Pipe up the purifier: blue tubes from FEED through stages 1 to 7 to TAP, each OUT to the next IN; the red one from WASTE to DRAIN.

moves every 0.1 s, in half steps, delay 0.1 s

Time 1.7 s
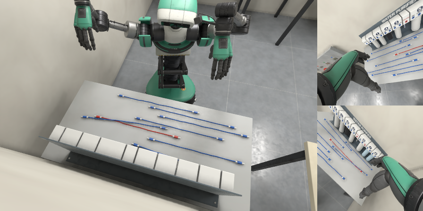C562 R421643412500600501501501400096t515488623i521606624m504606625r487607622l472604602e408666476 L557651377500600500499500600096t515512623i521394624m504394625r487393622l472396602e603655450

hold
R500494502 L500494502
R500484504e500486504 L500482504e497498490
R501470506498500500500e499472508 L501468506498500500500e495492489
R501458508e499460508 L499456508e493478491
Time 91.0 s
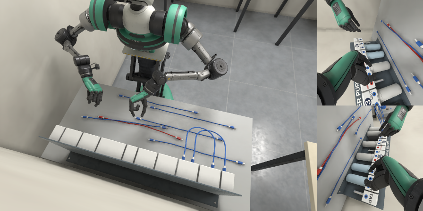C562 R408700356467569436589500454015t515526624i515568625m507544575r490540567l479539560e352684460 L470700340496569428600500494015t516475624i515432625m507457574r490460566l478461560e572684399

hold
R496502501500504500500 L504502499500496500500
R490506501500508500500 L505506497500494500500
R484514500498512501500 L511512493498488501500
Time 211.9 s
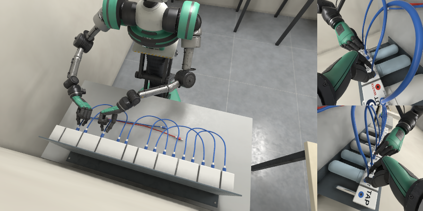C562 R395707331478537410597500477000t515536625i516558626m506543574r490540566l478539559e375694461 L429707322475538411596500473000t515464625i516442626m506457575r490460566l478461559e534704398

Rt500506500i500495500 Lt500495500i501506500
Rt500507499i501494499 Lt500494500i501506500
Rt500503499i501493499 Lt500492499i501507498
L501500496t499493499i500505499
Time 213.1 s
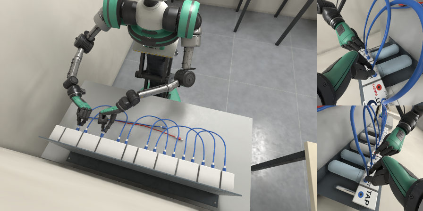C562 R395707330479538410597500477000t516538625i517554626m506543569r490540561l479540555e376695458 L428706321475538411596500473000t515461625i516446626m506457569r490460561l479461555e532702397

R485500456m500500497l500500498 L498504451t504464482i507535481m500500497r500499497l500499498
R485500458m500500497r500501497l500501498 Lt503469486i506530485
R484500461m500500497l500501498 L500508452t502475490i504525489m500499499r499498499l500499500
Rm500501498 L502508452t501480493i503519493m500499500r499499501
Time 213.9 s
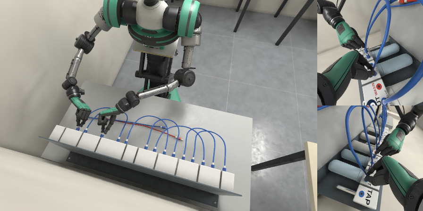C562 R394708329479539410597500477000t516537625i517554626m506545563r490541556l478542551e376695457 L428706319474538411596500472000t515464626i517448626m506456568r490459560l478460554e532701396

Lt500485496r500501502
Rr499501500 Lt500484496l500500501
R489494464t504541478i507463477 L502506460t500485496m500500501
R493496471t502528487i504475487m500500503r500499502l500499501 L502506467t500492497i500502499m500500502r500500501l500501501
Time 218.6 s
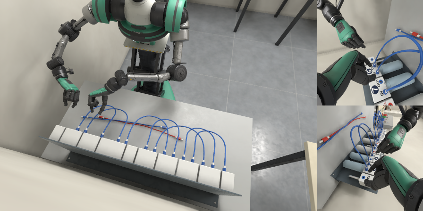C562 R378698353478554419597500474014t515526624i515567626m506544574r490540566l479539559e351685477 L416697343479554419597500475015t514474624i515433626m506457574r490460566l479461559e520699406

B496490501
B496490501
B496489500
B496489500
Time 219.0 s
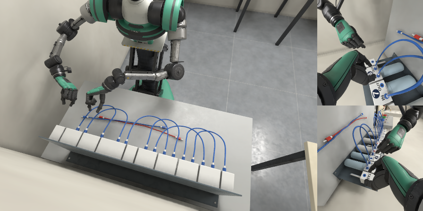C562 R374698356478554419597500474014t515526624i515567626m506544574r490540566l479539559e347685480 L413697345479554419597500475015t514474624i515433626m506457574r490460566l479461559e516699409

B496489500
B495490500
B496490500
B496490500
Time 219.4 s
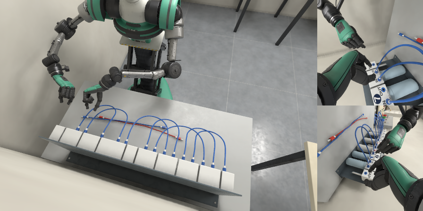C562 R370698358478555419597500474014t515526624i515567626m506544574r490540566l479539559e343685482 L409697348479554419597500475015t514474624i515433626m506457574r490460566l479461559e512699411

B496490500
B496490500
B497491500
B497492500
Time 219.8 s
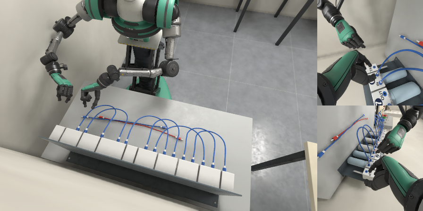C562 R367698361478554419597500474014t515526624i515567626m506544574r490540566l479539559e340685485 L405697351479554419597500475015t514474624i515433626m506457574r490460566l479461559e509699414

B497493500
B497493500
B497494500
B498494500
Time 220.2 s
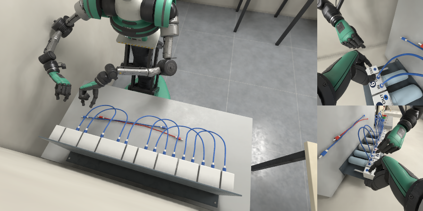C562 R364698363478554419597500474014t515526624i515567626m506544574r490540566l479539559e338685487 L403697352479554419597500475015t514474624i515433626m506457574r490460566l479461559e506699416

B498495500
B499496500
hold
B499498500
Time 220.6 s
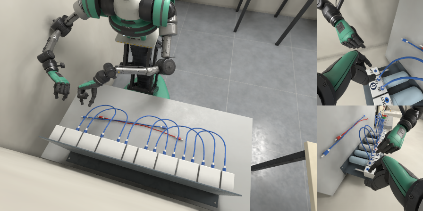C562 R363698364478554419597500474014t515526624i515567626m506544574r490540566l479539559e336685488 L401697354479554419597500475015t514474624i515433626m506457574r490460566l479461559e505699416

hold
hold
hold
hold
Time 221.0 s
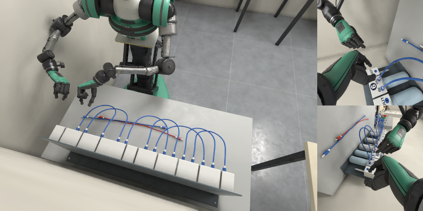C562 R362698364478554419597500474014t515526624i515567626m506544574r490540566l479539559e336685488 L401697354479554419597500475015t514474624i515433626m506457574r490460566l479461559e505699417

hold
hold
hold
hold
hold
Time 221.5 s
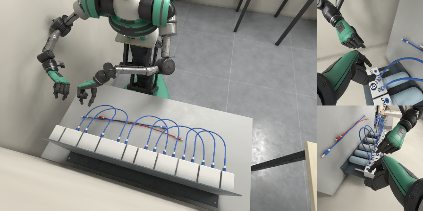C562 R362698364478554419597500474014t515526624i515567626m506544574r490540566l479539559e336685488 L401697354479554419597500475015t514474624i515433626m506457574r490460566l479461559e505699417

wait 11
R506500499 L510500498
R512500499502502500500 L520500497502498500500
R522500497504504499500 L535500493504496499500
R530498495504506499500 L549502490506494499500
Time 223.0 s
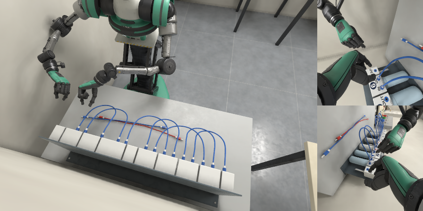C562 R364698364478555420596500473014t515526624i515567626m506544574r490540566l479539559e336685487 L403697354480555419597500476015t514474624i515433626m506457574r490460566l479461559e507699417

R542500494506506499500 L568502485506492499500
R550500494507508496500 L582502484508492498500
R558502492509508496500 L596504480510490498500
R562500491509510496500 L604504478510488500500
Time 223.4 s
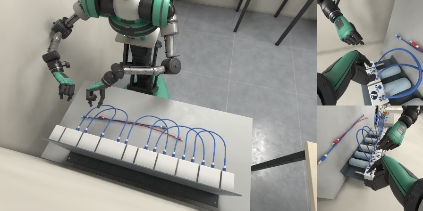C562 R372698363475559423595500469014t515526624i515567626m506544574r490540566l479539559e339687482 L418698351485559421598500481015t514474624i515433626m506457574r490460566l479461559e519699418

R565502490510510498500 L608504477512488499500
R564502490510512498500 L608506479512488497500
R559506496510514498500 L607508482510484498500
R551510506507516496500 L604512488508482498500
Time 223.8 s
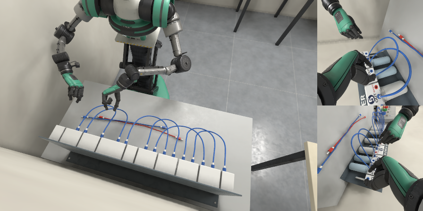C562 R385699361470565430592500461014t515526624i515567626m506544574r490540566l479539559e344691474 L440699347492565424599500490015t514474624i515433626m506457574r490460566l479461559e533697422

R539514517506518499500 L599516500506478499500
R530520528504522499500 L595520509505474497500e558502543
R520524540502526500500 L592528520503470497500e554508552
R512530549500528500500 L587532528500466498500
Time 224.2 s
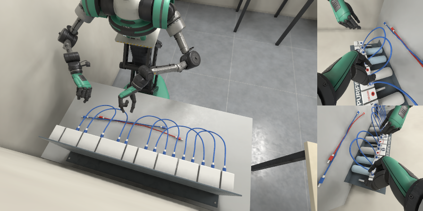C562 R392703365462568437586501449014t515526624i515567626m506544574r490540566l479539559e348696474 L461703347505568427600499506015t514474624i515433626m506457574r490460566l479461559e546697431

R502536559499532502500 L583536537497464497500
R495538563499534504500 L580538540497460497500
R493540562499536504500 L576540541497458497500
R491540556499538504500 L573542537497458497500
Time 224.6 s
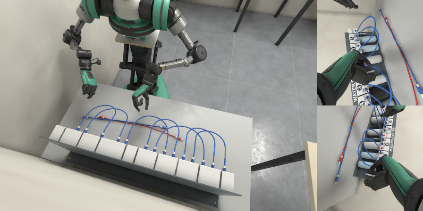C562 R392710377448567447572502431014t515526624i515567626m506544574r490540566l479539559e350702482 L479710354524567429595499531015t514474624i515433626m506457574r490460566l479461559e556699444

R491544546499538504500 L565542531497460497500
R492544535499538504500 L560544524497460497500
R491546523499538504500 L550546518497458495500
R491546515499540504500 L543548514497458495500
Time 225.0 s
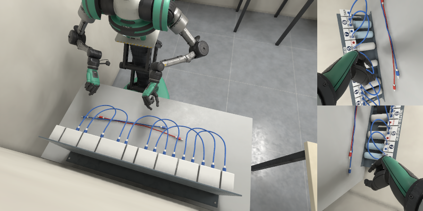C562 R390719387434565462551502414014t515526624i515567626m506544574r490540566l479539559e356709486 L492719361544565437583498556015t514474624i515433626m506457574r490460566l479461559e557703454

R491548504500540506500 L533548508499460494500
R491548498501540506500 L530550505499460494500
R489546490501538504500 L527548500499462494500
R488544484501536504500 L524546496497464497500
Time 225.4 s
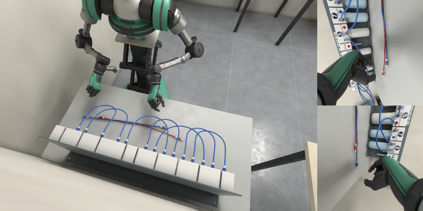C562 R387728388424562482525503403014t515526624i515567626m506544574r490540566l479539559e366714482 L500728363562562451564497577015t514474624i515433626m506457574r490460566l479461559e549710458

R485542473499532504500 L517540485497466497500
R484538461499528504500 L512536472499468496500
R480532445501522504500 L504530458499472496500
R477526434500518502500 L497526447500476498500
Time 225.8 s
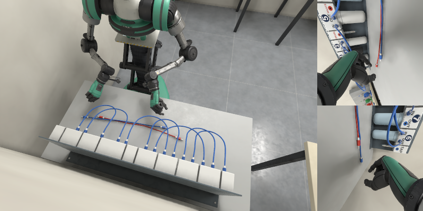C562 R384737383420560499503503400014t515526624i515567626m506544574r490540566l479539559e375716474 L504736360573560467544496590015t514474624i515433626m506457574r490460566l479461559e539715454

R475520424500512500500 L491520440500482498500
R477516423500506500500 L489514439500486498500
R481510431498502500500 L488508445500490500500
R484508442498500500500 L488504453500492500500
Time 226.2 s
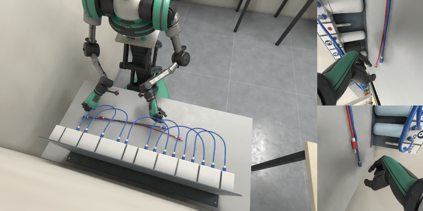C562 R379741368419559507495504400014t515526624i515567626m506544574r490540566l479539559e381712463 L503740348577559476532496595015t514474624i515433626m506457574r490460566l479461559e527716445

R487504458500500500500 L491502465
R491502473 L494502477498498500500
R495500487
L499498496
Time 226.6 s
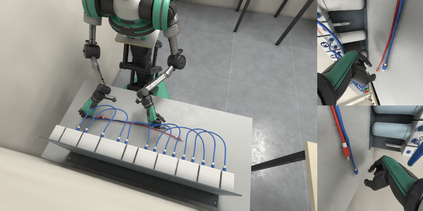C562 R376742360419559507494504400014t515526624i515567626m506544574r490540566l479539559e383710458 L502741342578559479529496596015t514474624i515433626m506457574r490460566l479461559e523716441

L500498500500500500500
hold
R500500500 Lr500500501
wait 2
R500504500 L500504502500498500500t501497500i501503500
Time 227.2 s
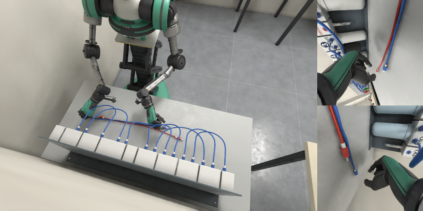C562 R376742360419559507494504400014t515526624i515567626m506544574r490540566l479539559e383710458 L502741341578559478529497596015t514474624i515433626m506457574r490460567l479461559e523716441

R500508502 L499510502500496500500t502488497i502512497m500500498r500500498l500500499
R502516501 L497516505502494500500t501498500i500503500m500500501r500500499l501500500
R502520501 L498518507500494500500t501490498i501510497m500500499r500500498l500500499
R502528501 L498526507500494500500t499504501i499495501m500500501r500500501l500500501
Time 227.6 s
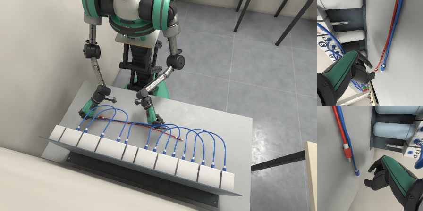C562 R377745360419559507494504400014t515526624i515567626m506544574r490540566l479539559e384710458 L501745343579559481525497597001t516466623i516442624m506457573r490460565l479461559e522716441

R500534502 L498534507
R500538502 L497536503500498500500
R500538502 L500538502500498500500
R500530500 L500530500
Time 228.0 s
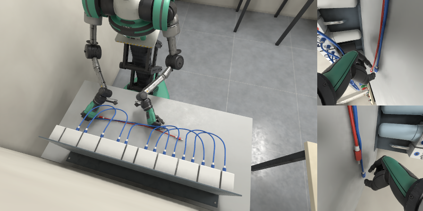C562 R377752360419559507494504400014t515526624i515567626m506544574r490540566l479539559e385711459 L501751343579559483523497597010t515471624i515436625m506456574r490460566l479461560e520717442

R500522500 L500522500
R500512500 L500514500
R500508502 L500510502
R500506502500502500500
